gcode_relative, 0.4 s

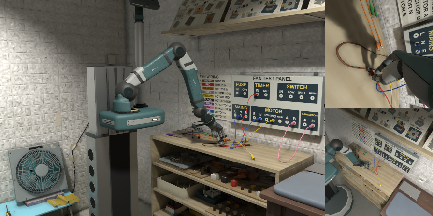R 267 514 25, 44 8 -89, -17 99 0, 0, tips 15 36 124, 16 54 126, 6 44 74. Base. Camera 1320 -799 457, -77 63 -14, 64 77 -1

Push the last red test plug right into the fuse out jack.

G91 G1 X0.0 Y0.4 Z-5.2 A0.0 B0.0 C0.0 S6.9
M100 (thumb) 0.1 -5.7 0.0
M100 (index) -1.0 5.9 -0.1
